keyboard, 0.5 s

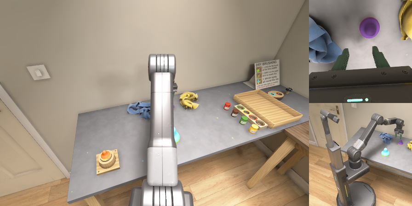R 95 609 818, 0 100 0, 99 0 11, 54. Base. Camera 715, 0 62 79, 100 0 0

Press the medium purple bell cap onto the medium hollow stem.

> d23 f20 w28
